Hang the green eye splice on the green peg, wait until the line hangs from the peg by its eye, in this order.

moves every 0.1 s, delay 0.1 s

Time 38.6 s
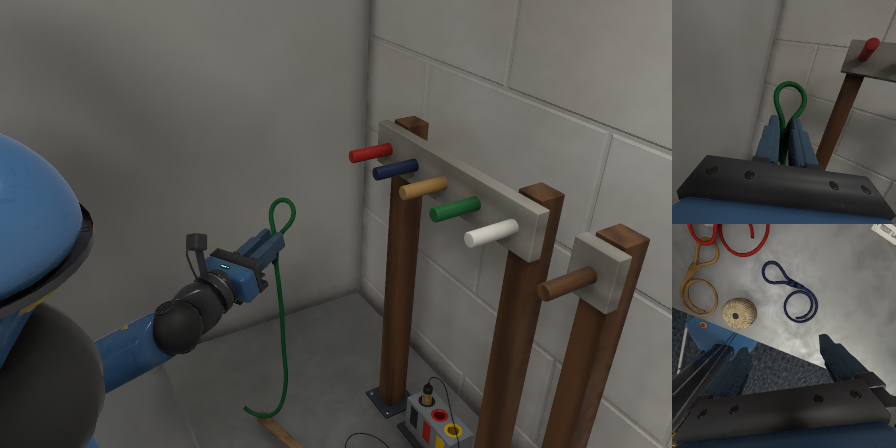C529 R539689323503600503590498457094e462656316 L480630469555482581582493443017e375656391

L534478458509513496500
L534480458508512496500
L534481457507512496500
L535482457506512497500
L536484457505512497500
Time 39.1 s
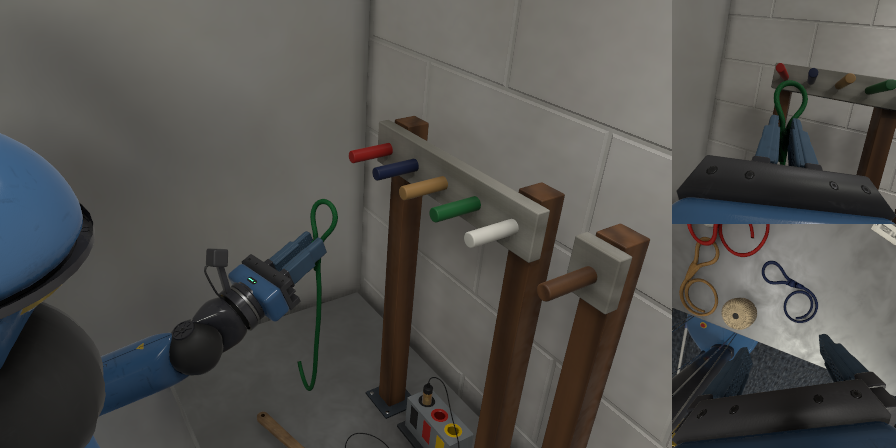C529 R539689323503600503590498457094e462656316 L499618446570466563566497425017e381656393

L535486459504511497500
L534487461504510498500
L531488466502508499500
L526491473501506499500
L521494481500504499500
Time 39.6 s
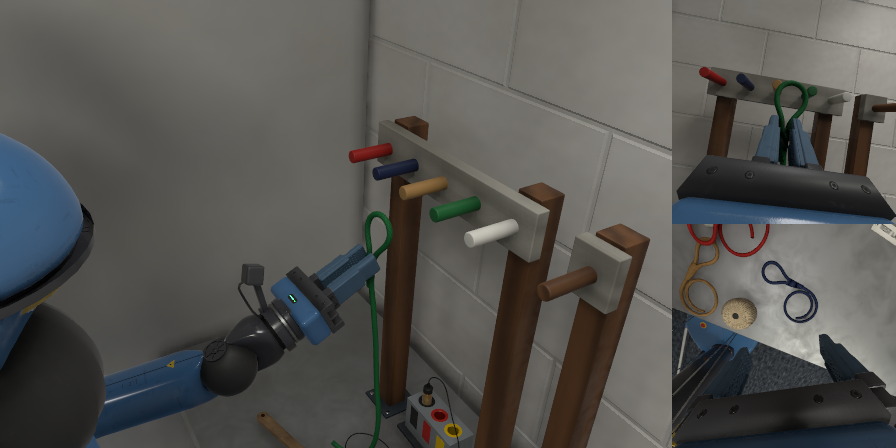C529 R539689323503600503590498457094e462656316 L517610424578459546551500414017e394655394

L516495489500503499500
L509496496
L504498499
hold
hold
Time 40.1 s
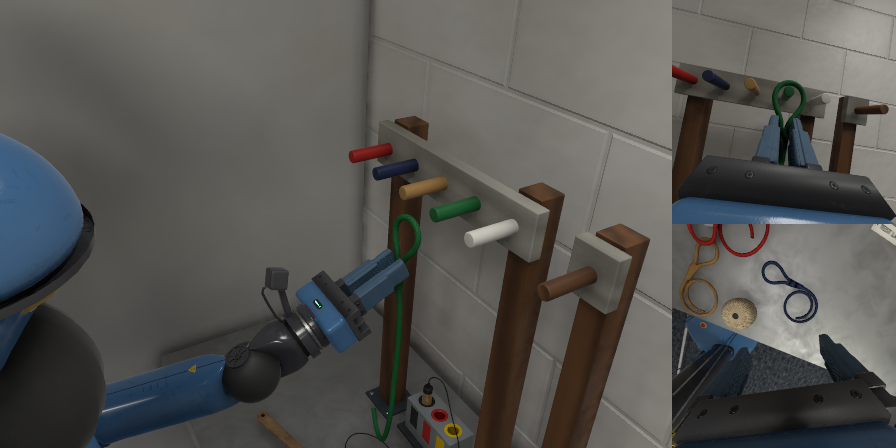C529 R539689323503600503590498457094e462656316 L525608418580457543547500412017e401654393

hold
hold
hold
hold
hold
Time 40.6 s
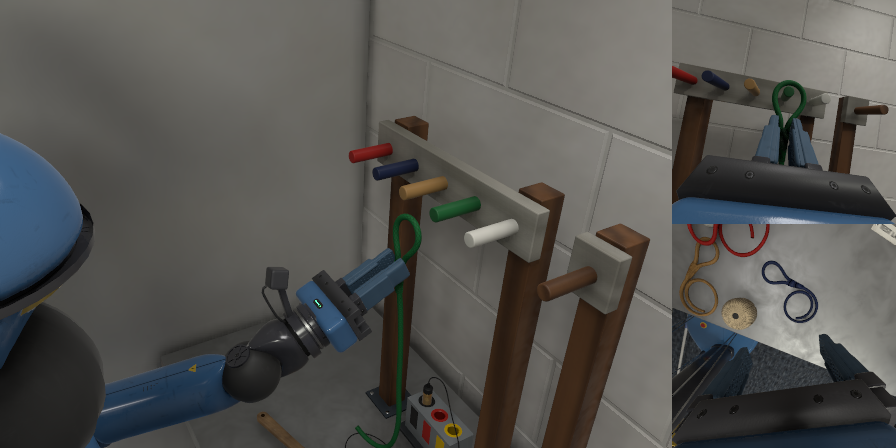C529 R539689323503600503590498457094e462656316 L525608418580457543547500412017e401654393

hold
hold
hold
L500500500
hold
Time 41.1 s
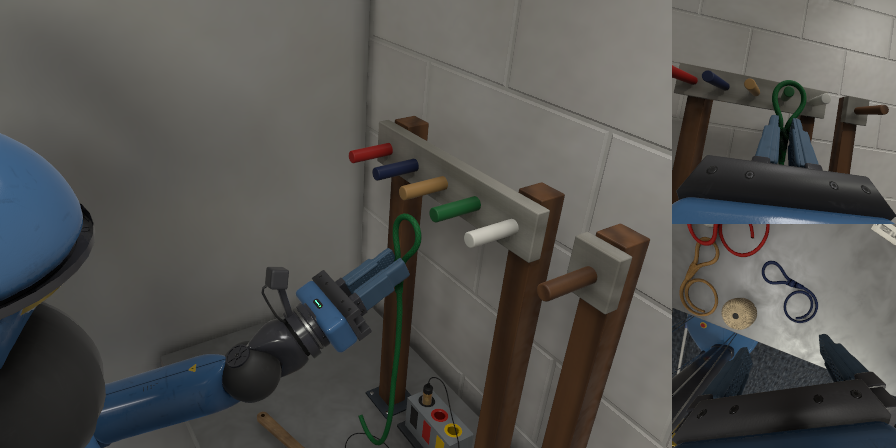C529 R539689323503600503590498457094e462656316 L525608418580457543547500412017e401654393

hold
hold
hold
hold
hold
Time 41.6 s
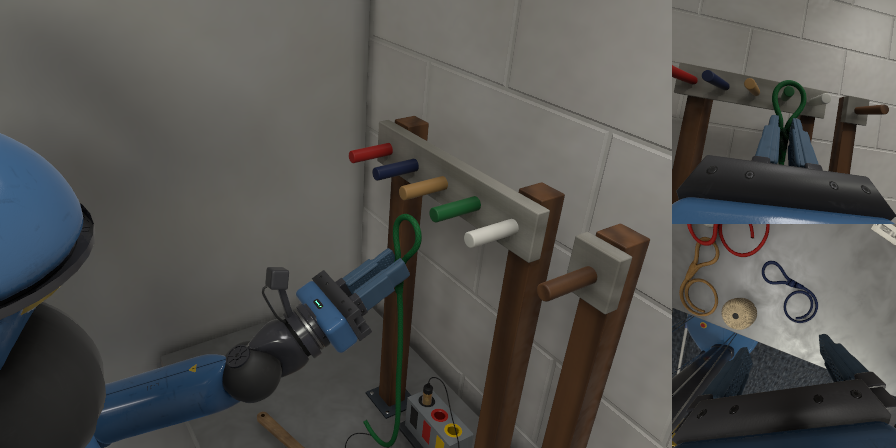C529 R539689323503600503590498457094e462656316 L525608418580457543547500412017e401654393

hold
hold
hold
hold
hold
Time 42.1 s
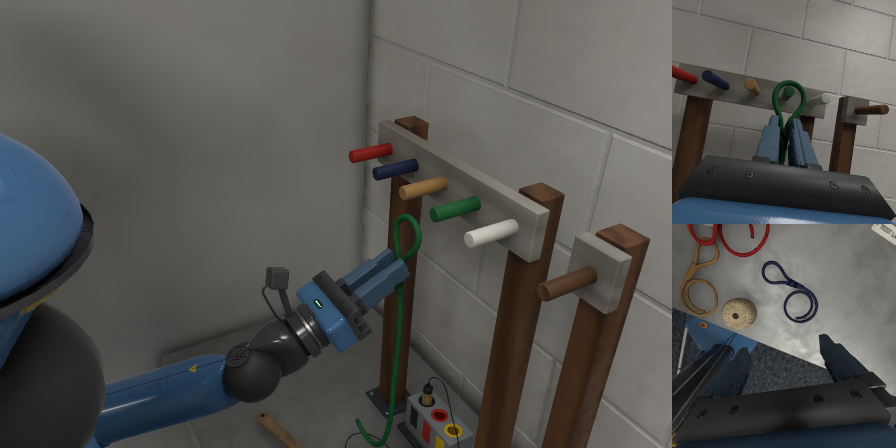C529 R539689323503600503590498457094e462656316 L525608418580457543547500412017e401654393

hold
hold
hold
hold
hold
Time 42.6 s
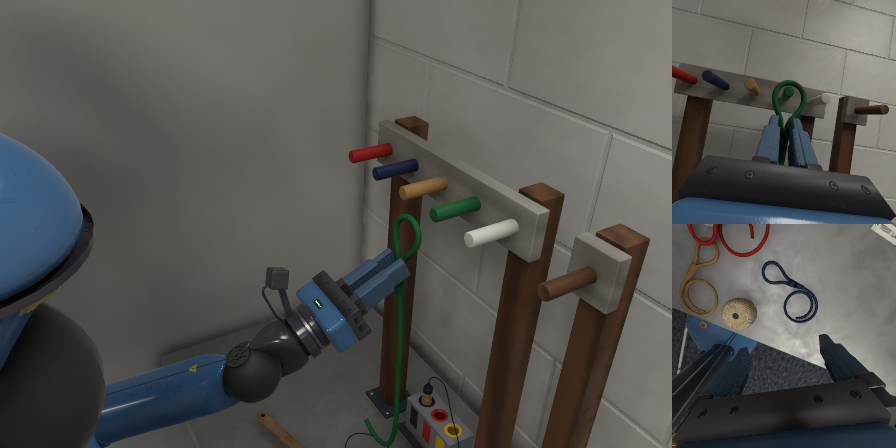C529 R539689323503600503590498457094e462656316 L525608418580457543547500412017e401654393

hold
L502497501
L504494502
L508492504
L512491505
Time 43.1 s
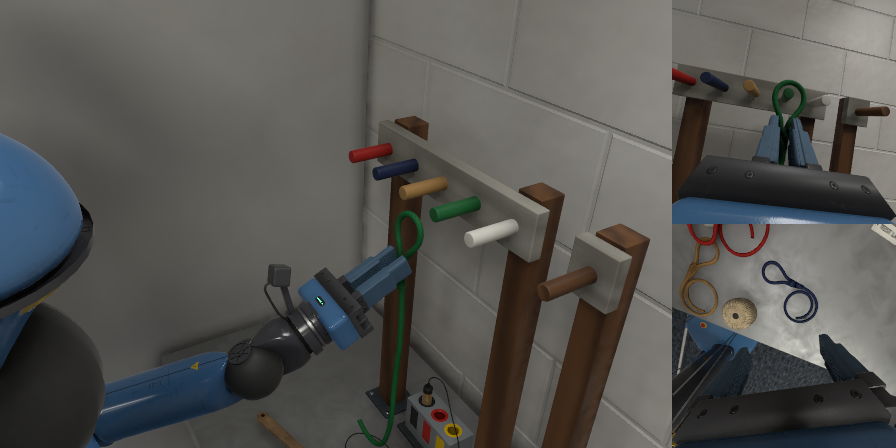C529 R539689323503600503590498457094e462656316 L526607419580457543547500412017e402653393

L515492507
L516496508
L516498509
L516499509
L516500509
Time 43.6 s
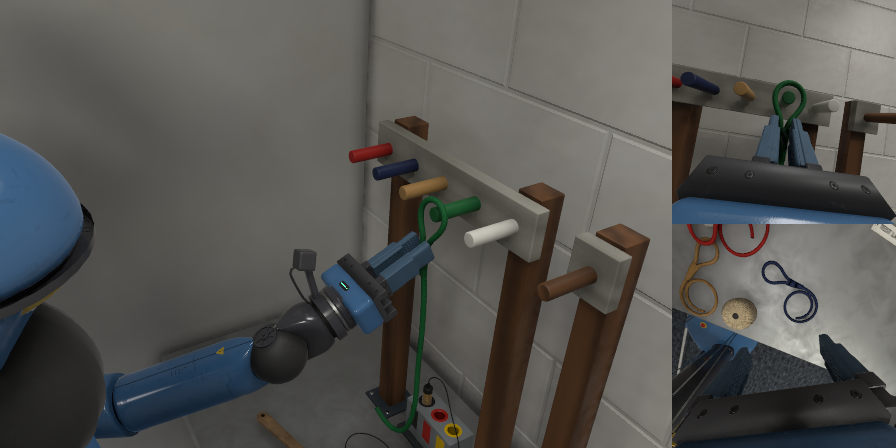C529 R539689323503600503590498457094e462656316 L534603422580457543547500412017e410651394

L516501508
L513504507
L510506506
L505505503
L501503501
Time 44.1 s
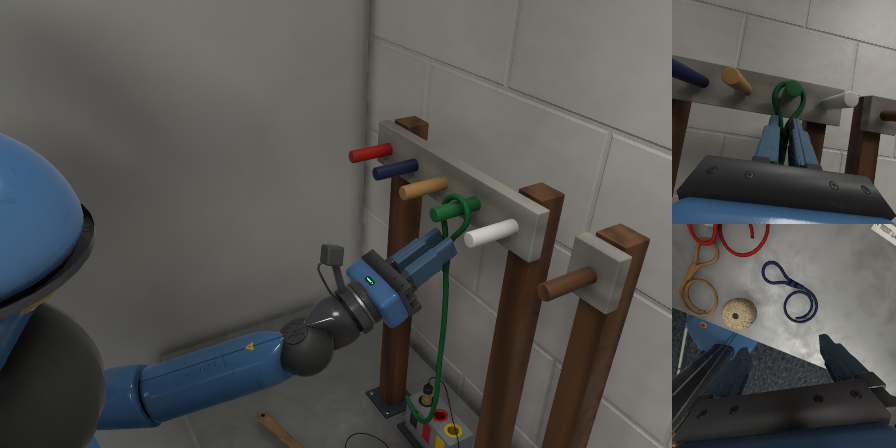C529 R539689323503600503590498457094e462656316 L542605427580457543547500412017e417648396

hold
hold
hold
hold
hold
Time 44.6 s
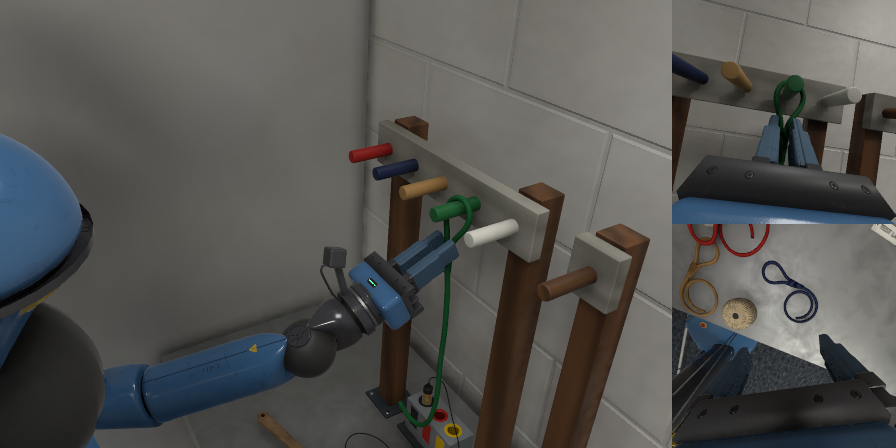C529 R539689323503600503590498457094e462656316 L542606427580457543547500412017e417648396

hold
hold
hold
hold
hold
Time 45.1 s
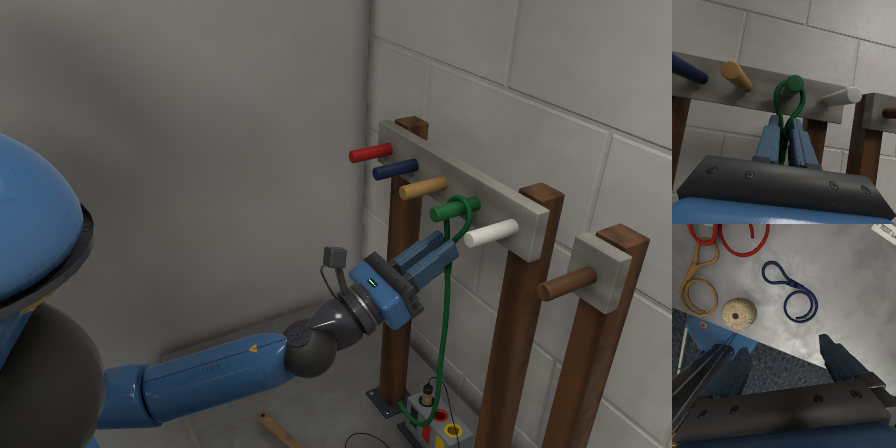C529 R539689323503600503590498457094e462656316 L542606427580457543547500412017e417648396

hold
hold
hold
hold
hold
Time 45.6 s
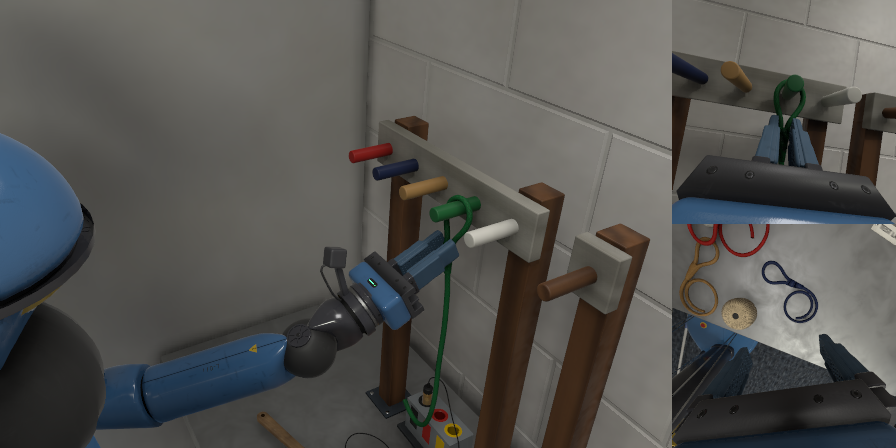C529 R539689323503600503590498457094e462656316 L542606427580457543547500412017e417648396

hold
hold
hold
hold
hold
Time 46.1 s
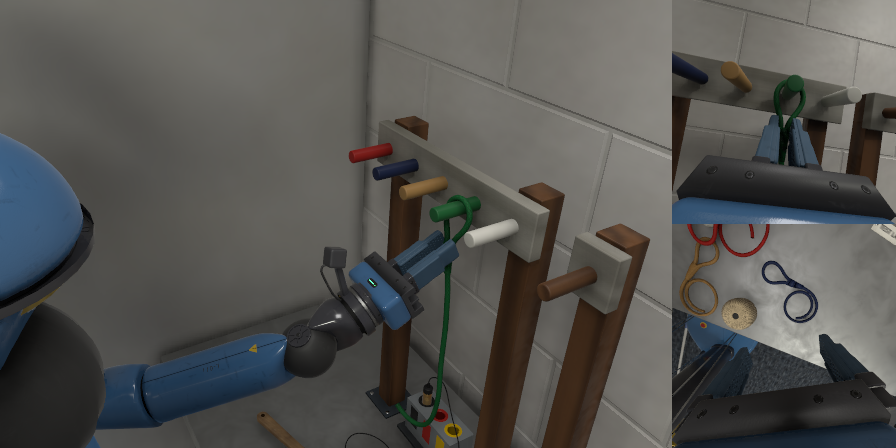C529 R539689323503600503590498457094e462656316 L542606427580457543547500412017e417648396

hold
hold
hold
hold
hold
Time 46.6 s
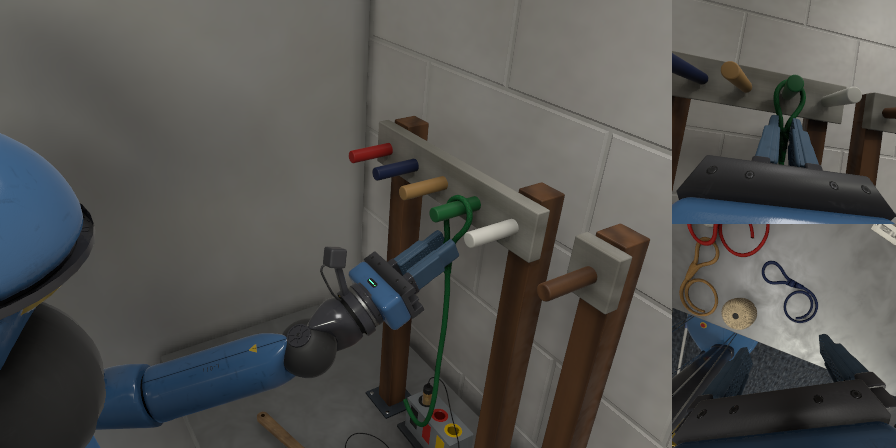C529 R539689323503600503590498457094e462656316 L542606427580457543547500412017e417648396

hold
hold
hold
hold
hold
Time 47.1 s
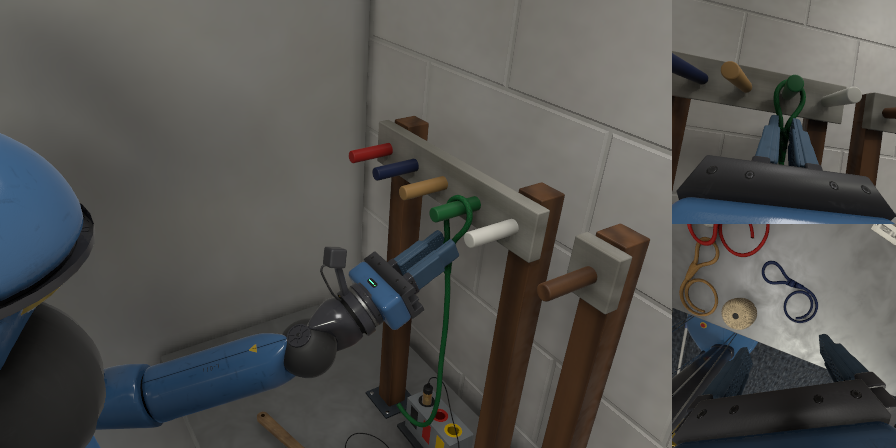C529 R539689323503600503590498457094e462656316 L542606427580457543547500412017e417648396

hold
hold
hold
hold
hold
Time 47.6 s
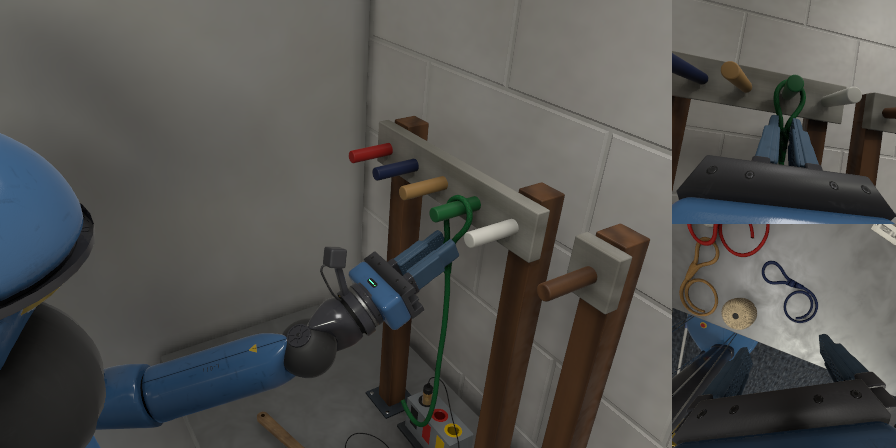C529 R539689323503600503590498457094e462656316 L542606427580457543547500412017e417648396

L500500500500500500525
hold
hold
hold
hold
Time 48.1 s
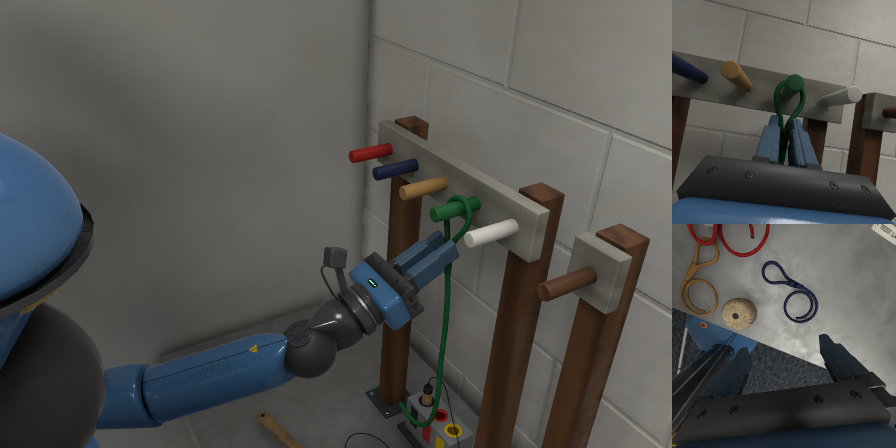C529 R539689323503600503590498457094e462656316 L542606427580457543547500412020e417648396

hold
L498499499
L495499497
L489500493
L479501488
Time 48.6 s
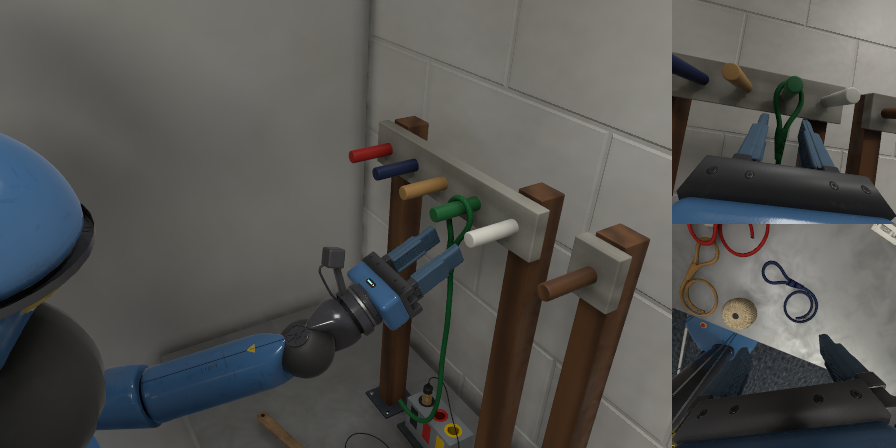C529 R539689323503600503590498457094e462656316 L541606426580457543547500412042e417648396

L471503484
L467504483
L466505483
L468507483
L470508484
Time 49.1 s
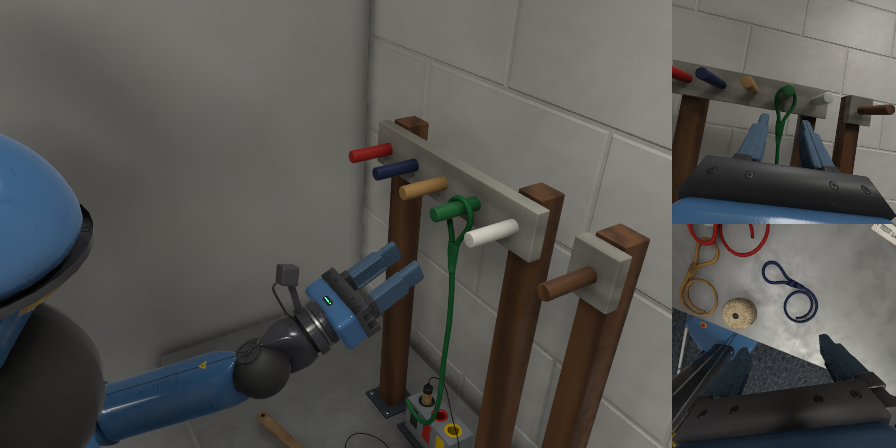C529 R539689323503600503590498457094e462656316 L524608417580458543547500412042e398654393

L475508486
L480506489
L488504493
L495502497
hold
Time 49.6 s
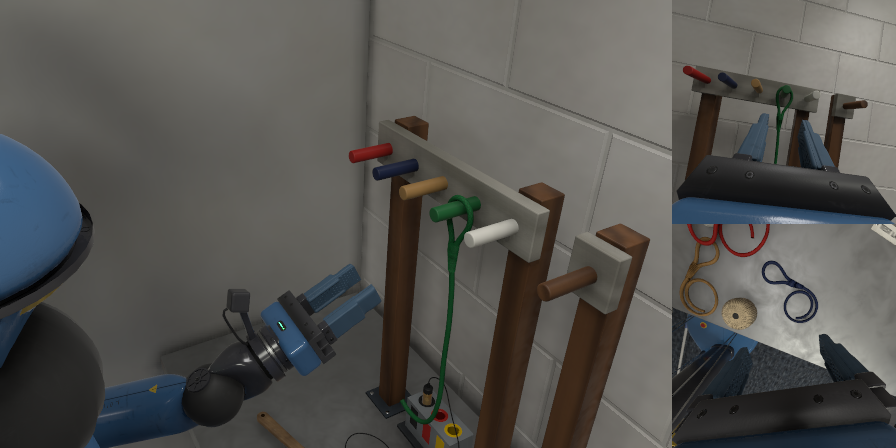C529 R539689323503600503590498457094e462656316 L514612412580458543547500412042e389655393

L500500500
hold
hold
hold
hold
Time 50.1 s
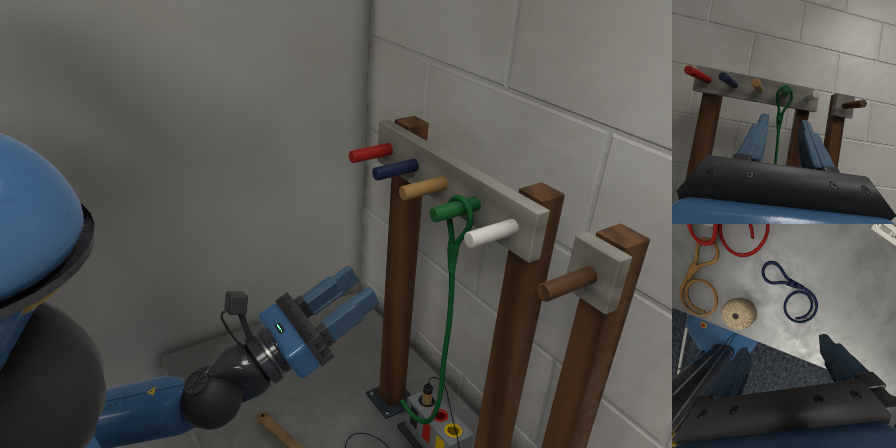C529 R539689323503600503590498457094e462656316 L513612411580457543547500412042e389655393

hold
hold
hold
hold
hold
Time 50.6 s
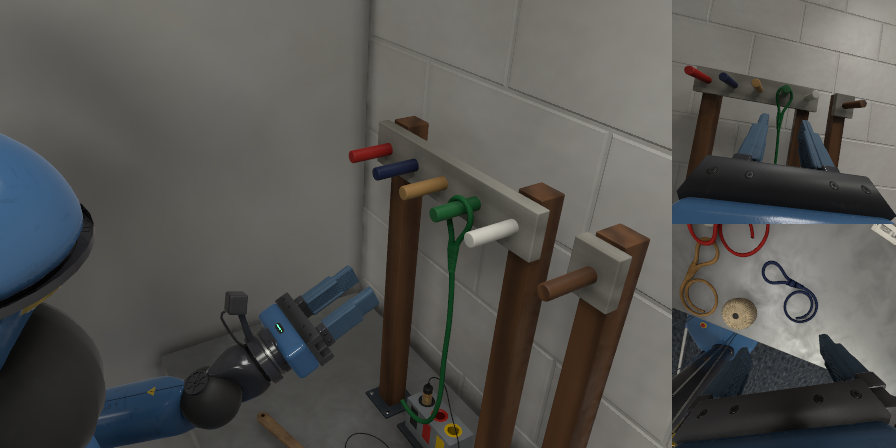C529 R539689323503600503590498457094e462656316 L513612411580457543547500412042e389655393

hold
hold
hold
hold
hold
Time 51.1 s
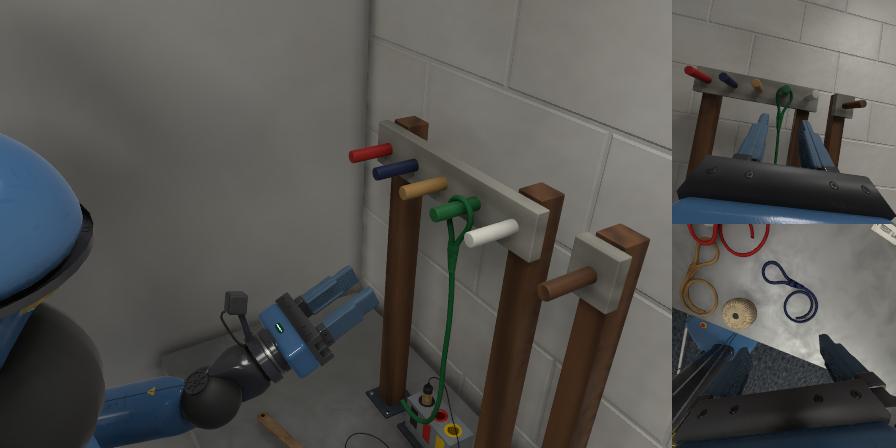C529 R539689323503600503590498457094e462656316 L513612411580457543547500412042e389655393

hold
hold
hold
hold
hold
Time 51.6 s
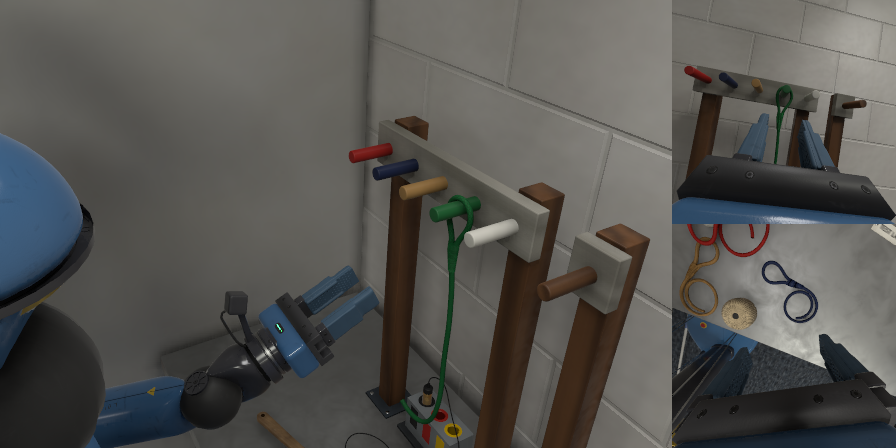C529 R539689323503600503590498457094e462656316 L513612411580457543547500412042e389655393

hold
hold
hold
hold
hold
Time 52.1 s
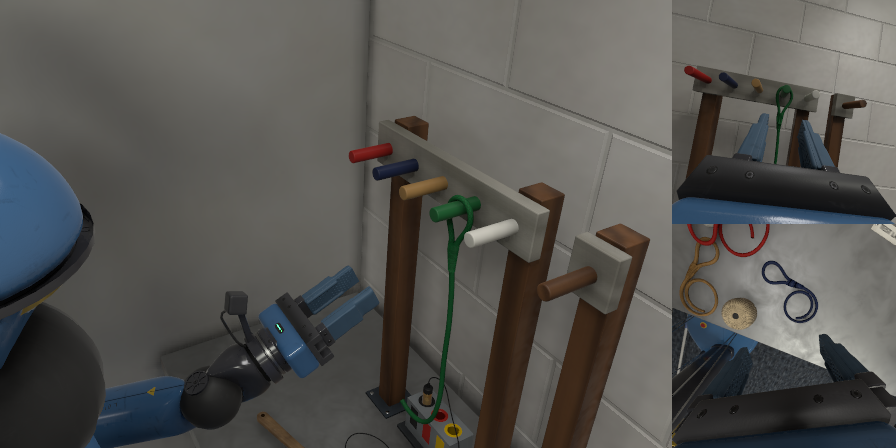C529 R539689323503600503590498457094e462656316 L513612411580457543547500412042e389655393

hold
hold
hold
hold
hold
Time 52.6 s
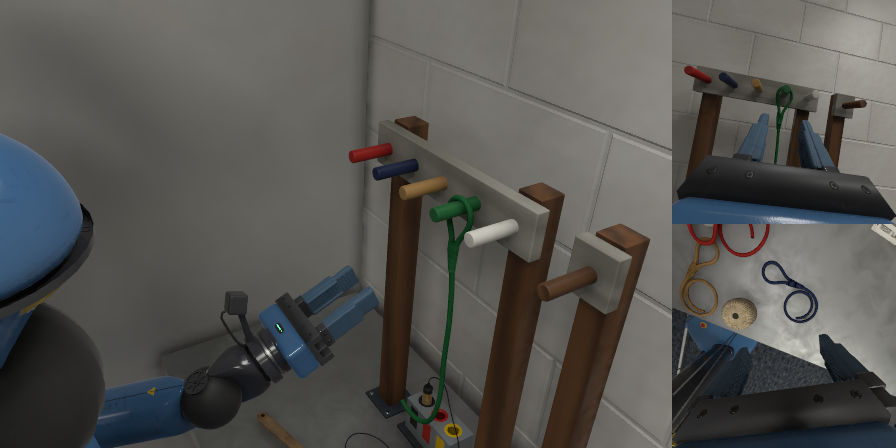C529 R539689323503600503590498457094e462656316 L513612411580457543547500412042e389655393

done
